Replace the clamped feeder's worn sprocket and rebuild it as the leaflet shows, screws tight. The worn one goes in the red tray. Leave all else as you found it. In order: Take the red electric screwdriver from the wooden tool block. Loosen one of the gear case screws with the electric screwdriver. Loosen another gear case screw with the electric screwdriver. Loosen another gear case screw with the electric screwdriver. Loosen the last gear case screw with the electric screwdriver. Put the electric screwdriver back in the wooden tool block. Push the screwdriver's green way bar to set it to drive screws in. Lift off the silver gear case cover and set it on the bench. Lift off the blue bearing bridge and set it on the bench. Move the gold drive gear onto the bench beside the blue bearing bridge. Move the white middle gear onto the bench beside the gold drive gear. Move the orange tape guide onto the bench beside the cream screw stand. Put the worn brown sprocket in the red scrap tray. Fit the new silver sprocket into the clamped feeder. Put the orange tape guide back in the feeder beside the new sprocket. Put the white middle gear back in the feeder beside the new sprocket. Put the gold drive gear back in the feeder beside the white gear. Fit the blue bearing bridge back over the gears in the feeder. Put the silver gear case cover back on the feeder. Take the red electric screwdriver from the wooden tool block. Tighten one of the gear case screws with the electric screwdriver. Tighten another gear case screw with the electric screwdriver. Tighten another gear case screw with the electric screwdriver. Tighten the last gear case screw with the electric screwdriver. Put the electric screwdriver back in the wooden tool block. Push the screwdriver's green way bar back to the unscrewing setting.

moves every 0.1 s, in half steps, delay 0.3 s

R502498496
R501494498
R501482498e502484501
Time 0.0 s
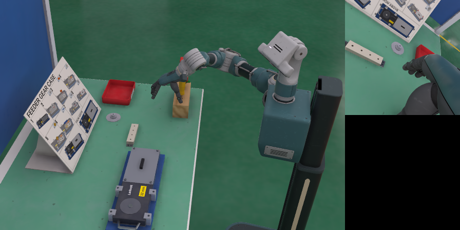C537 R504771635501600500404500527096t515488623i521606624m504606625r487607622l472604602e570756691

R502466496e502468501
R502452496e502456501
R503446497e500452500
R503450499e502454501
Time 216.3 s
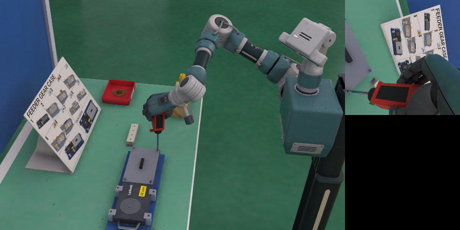C537 R495752577494586550401501486037t514516624i521567625m504569625r488571621l473570609e549692633

hold
R503512499
Rl501498499
hold
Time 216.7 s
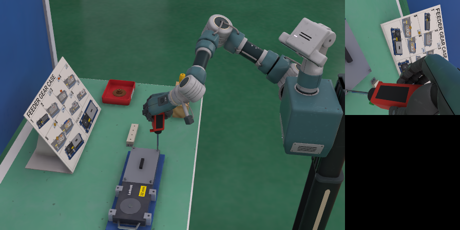C537 R495752577494586550401502486037t515516624i521567625m504569625r488571621l472570609e549692633

hold
hold
R504512502
hold
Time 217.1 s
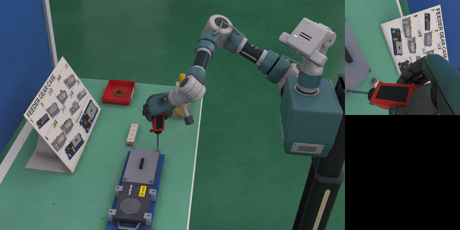C537 R495752577494586550401502486036t515516624i521567625m504569625r488571621l472569609e549692633

hold
hold
Rt505535490
hold
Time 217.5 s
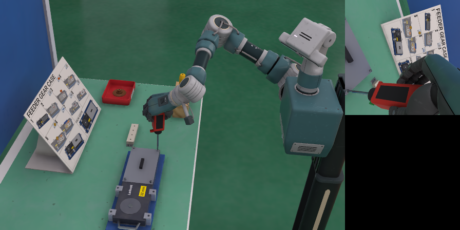C537 R495753577494586550401502486036t515516624i521567625m504569625r488571621l472569609e549692633

hold
hold
hold
hold
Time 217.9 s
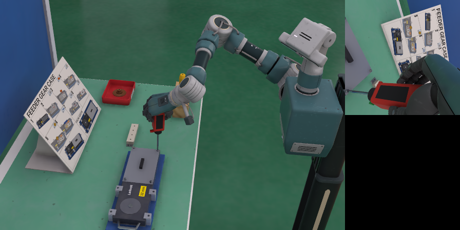C537 R495753577495586550401502486036t515516624i521567625m504569625r488570621l473569609e549692633

hold
hold
R502510501
hold
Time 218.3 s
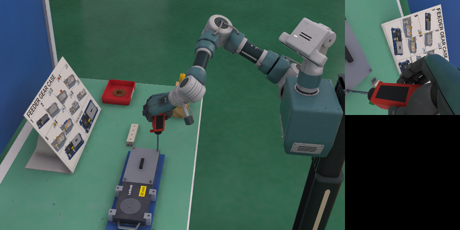C537 R495753577495586550401502486036t516516624i521567625m504569625r488570621l473569609e549692633

hold
hold
R503510499
hold
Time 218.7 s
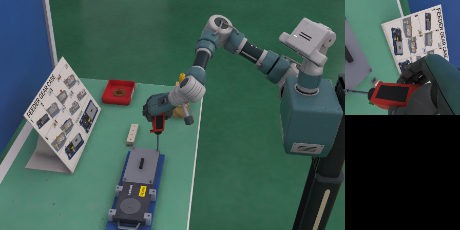C537 R495753577495586550401502486036t516516624i521567625m504569625r488570621l473569609e549692633

hold
hold
hold
hold
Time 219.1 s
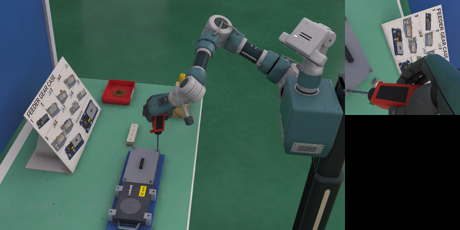C537 R495753577494586550401502486037t515516624i521567625m504569625r488571621l473569609e549692633

Rt508536490i499484495r500497500l501499500
hold
Rt512537490i499486496l500498500
hold
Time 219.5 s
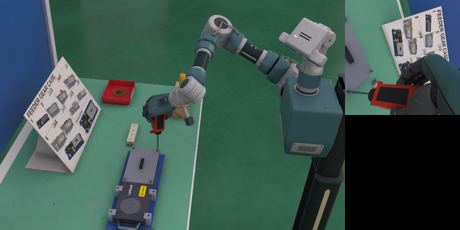C537 R495753577493586550401501485037t511515624i521565625m505569625r489572621l473570609e549692633

Rt513537489m499491497
R503502503
R503498503499504497500t514538489r499496499l499498500
R505496502501492498500
R508494501500482500500
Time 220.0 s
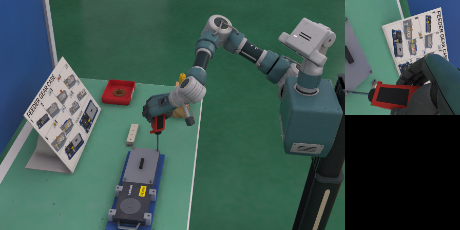C537 R495753577493586550401501484037t511515624i521565625m504569624r489572621l473571609e549692634

R509492500500480500500
R507492499500484500500t511536489i499483494l500498500
R505490498500488500500
R504490495501492503500t507534490i499480493l501498500
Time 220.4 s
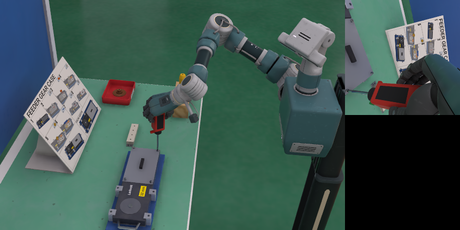C537 R496753577488586549404502473037t515516625i521567626m504569625r488571621l472570609e551692637

R504490495501494503500
R504490495499494502500t504534490m501490496r500497500l501498500
R504490495499492502500
R504490495501492503500t501533490
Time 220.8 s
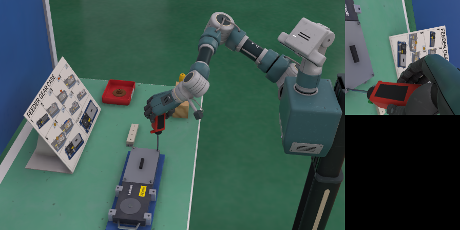C537 R496753578484586548407503463036t519517624i520568626m504569625r487570621l472568609e553692641

R504490495501492503500i500479493r500497499
R504492495499492502500t499533491r500497499
R503500499500492500500
R502500501500492500500t497533491l500499500
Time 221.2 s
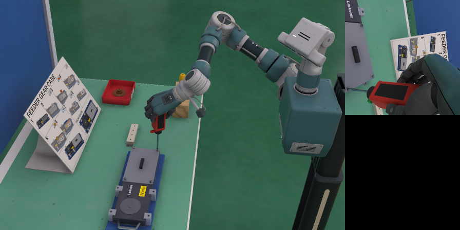C537 R496751578480586547409502458036t521518624i520569626m504569625r487569621l473567609e554692643

hold
hold
Rt497533491r501498500
hold
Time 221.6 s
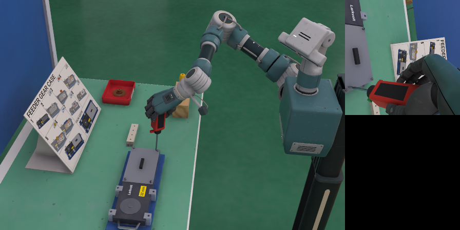C537 R496751578477586545412502452036t520518625i521568626m504569625r487568621l473567609e555693645

R503498497t496533490m500490497
R503490497
R502482495
R501476487500502500500
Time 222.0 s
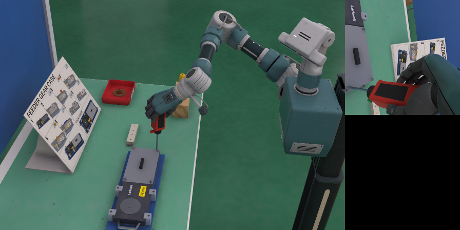C537 R496751578477586545412502452036t519517625i521568626m504569625r488569621l473567609e555693645

R498478475500504500500t496533490r500496499l502498500
R489484450500512500500
R482494422502518501500
R477498403502522501500t495534490l501498499
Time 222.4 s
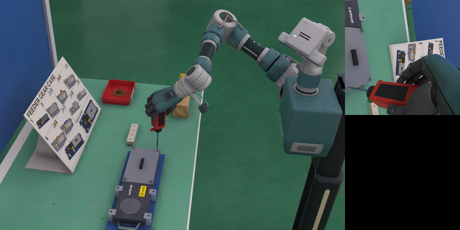C537 R496748576478587545412502453036t518517625i521568626m504569625r488569622l473567609e555691644

R476498396500524500500
R476498396500526500500
R478498401499524502500l501499500e476522376
R482496416499520502500e479542399
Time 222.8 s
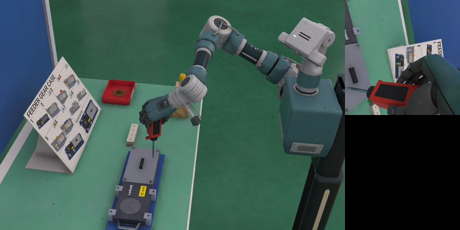C537 R492747559485586548406502466036t517517625i521568626m504569625r488569622l473568609e548689626

R487498435501516503500e482554420
R492504459502510501500e489544445
R496506479500506500500e495528472
hold
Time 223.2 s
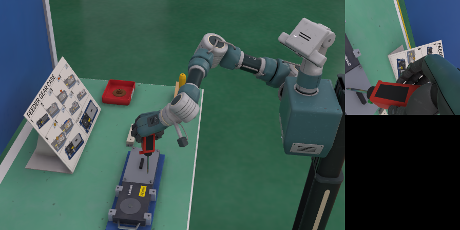C537 R487747539494587550402503483036t516517625i521568626m504569625r488569622l473569609e542694601

R503498499
hold
hold
hold
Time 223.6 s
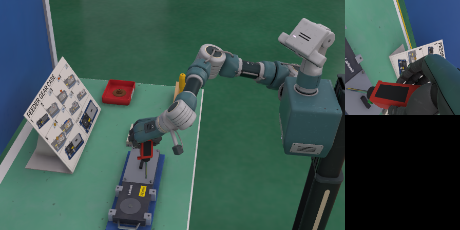C537 R486748535496586550401503487036t516517625i521567626m504569625r488569622l473569609e540701593

hold
R501498503
hold
Rt496534490r501496499
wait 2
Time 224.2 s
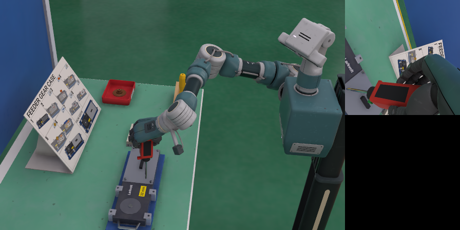C537 R486748536495586550401502487036t516517625i521567626m504569625r488569622l473569609e540701593

R512500497502500501500
R523504493506500501500
R526504492
R520504494504500500500
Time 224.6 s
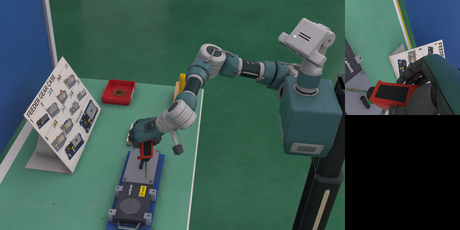C537 R486748536495586550401502487036t515517625i521567626m504569625r488570622l473569609e540701593

R510504498
R505504498
R503502499
hold
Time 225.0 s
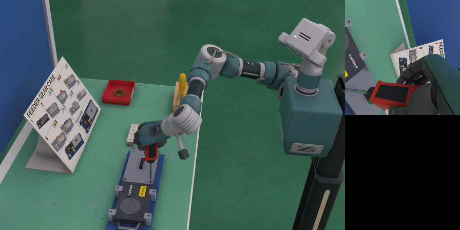C537 R490750534495585553401503487036t515517625i521567626m504569625r488570622l473569609e540700592

hold
R502498501
R502500501
R502502501
R502504501
R502506501
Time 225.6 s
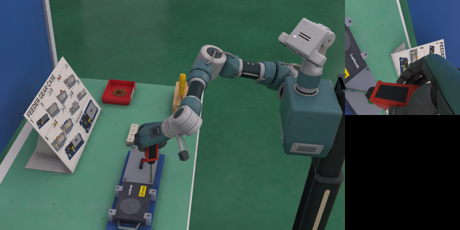C537 R490750534495585553401503487036t515517625i521567626m504569625r488570622l473569609e540701592

R503508499
R503510499e496516500
R503512499i499482494m501490496l501498500e495522502
hold
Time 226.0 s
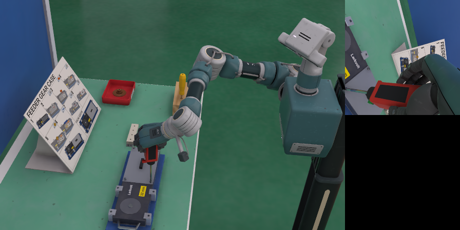C537 R490752534495585553401503487036t515516625i521567626m504569625r488570622l473569609e540702592

hold
hold
R504512502t501535491m500491497r500496499
hold
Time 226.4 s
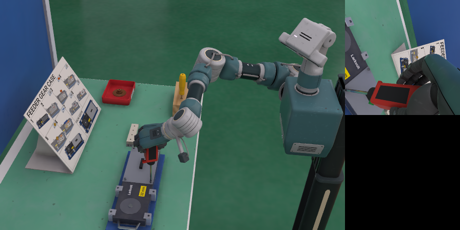C537 R490752534495585553401502487036t513516624i521566625m504568625r488570622l473570609e540704592

hold
hold
hold
Rt502536490
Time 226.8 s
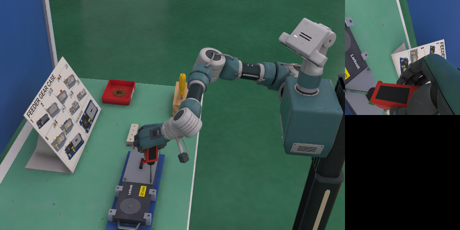C537 R490752534494584553401502487037t513516624i521566625m504568625r488570621l473570609e540704592

hold
hold
Rt503535490
hold
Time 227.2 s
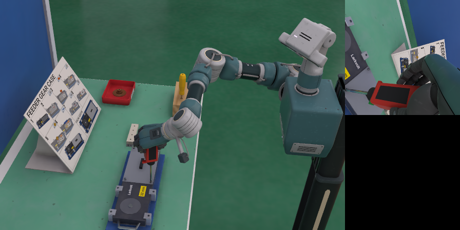C537 R490752534495584553401502487037t513516624i521566625m504568625r488570621l473570609e540704592

hold
hold
R504512502
R504510502501500498500
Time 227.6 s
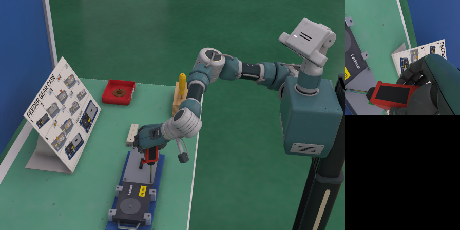C537 R490752534495584553401502487037t513516624i521566625m504568625r488570621l473570609e540704592

hold
hold
Rt503535491l500498499
R504512500
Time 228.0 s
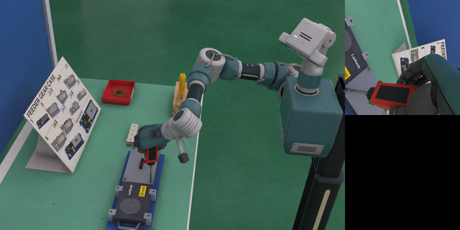C537 R490753534495584553401502487037t514516624i521566625m504568625r488570621l473570609e540704592

hold
hold
hold
hold
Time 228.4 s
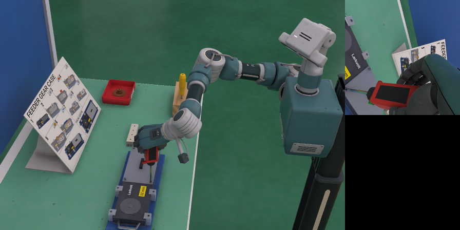C537 R490753534495584554401503487037t514516624i521566625m504568625r488570621l472569609e540704591

hold
hold
R504512502
Rt504535490i499483495r500497499l501498500
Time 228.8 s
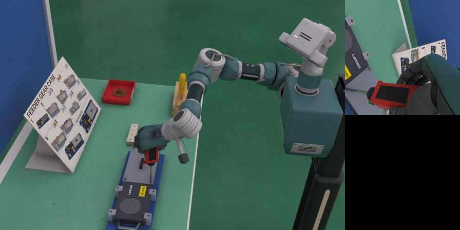C537 R490753534495584554401503486037t514516625i521566625m504568625r488570621l472569609e540704591

hold
hold
hold
R501512503
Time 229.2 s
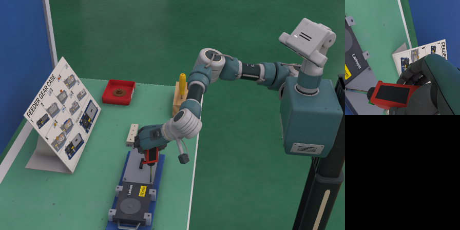C537 R490753534495584554401503486037t514516625i520566625m504568625r488570621l472569609e540704591

hold
hold
hold
hold
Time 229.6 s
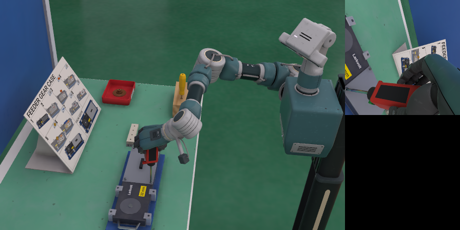C537 R490753534495584553401503486036t515516624i520567625m504568625r487570621l472569609e540704591

hold
hold
Rt508537490i500486495r500498500
hold
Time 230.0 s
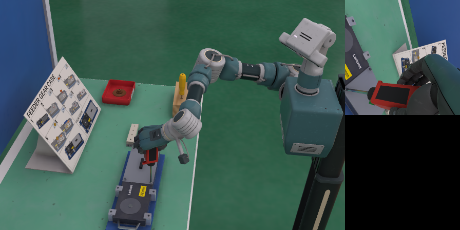C537 R490753534495584553401503486037t513515624i520566625m504568625r488570621l472570609e540704591

Rt511538490i500488496m500493498
hold
R503502503
R504498502499502497500t512538490l500498500
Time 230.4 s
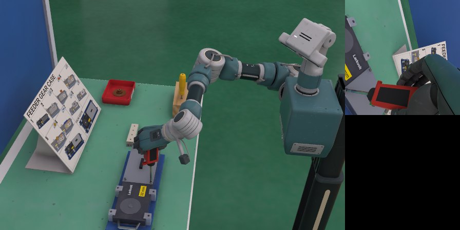C537 R490754534493584554401502485037t510514624i520564624m504568624r488571621l473570609e540704592

R505496502499490497500
R510496502500480500500
R510494502500480500500
R506492501500484500500i499483495m500491497r500497499l500497500
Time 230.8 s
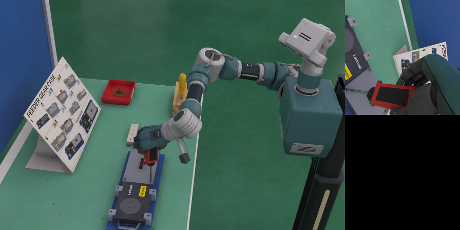C537 R490753534493584553402503482037t512514624i521565625m504568624r488571621l473570609e540704592

R504492500500488500500
R503492497501490503500t504534490i500481494m500490497r500497499l500497500
R503492497501492503500
R504492500499494502500
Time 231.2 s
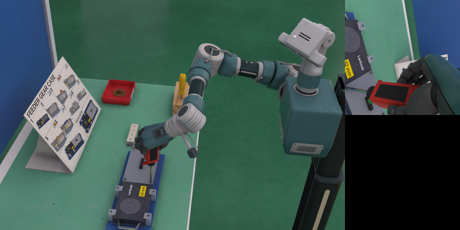C537 R491753534486585551406504467037t518517625i521568626m504569625r488570621l472569609e539703598

R504492500499492502500t500533490i499480493l501497500
R503492499499490502500
R503498499500492500500
R504498500500492500500t498533490m501490496r500498500l501498499
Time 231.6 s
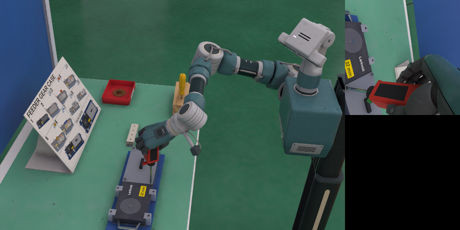C537 R491752534482585550408504461036t520517625i522568626m504569625r488569621l472568609e539702601

R505498498500490500500
R504496500501492503500
R504498500t497533490l501499500
R505498498500498500500
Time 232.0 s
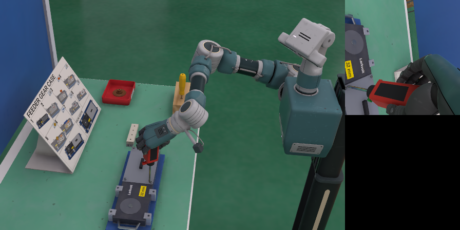C537 R491752534478585549411503455036t520517625i522568626m504569625r488569621l473566609e539702603

Rt496533490l502499500
R503498499
hold
R502490501
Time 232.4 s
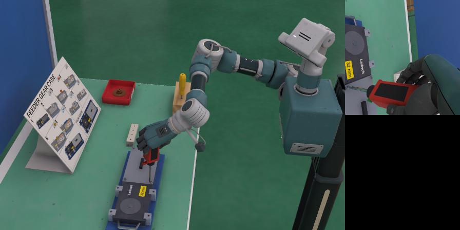C537 R491751534476584548412503452036t519517625i522568625m504569625r488569621l473567609e539702604

R502482501t496534490i499481494l501499500
R497476501500502500500
R490478502500506500500
R471484507500516500500
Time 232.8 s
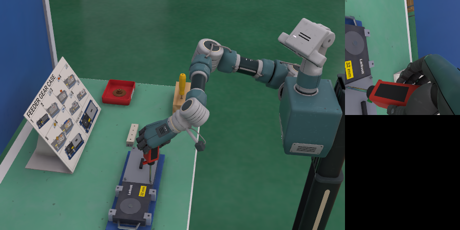C537 R491750534476584548412503452036t518517625i522568625m504569625r487569621l474568609e540701604

R451492511500524500500
R439498515502530501500
R438498517502532501500
R446496514499528502500
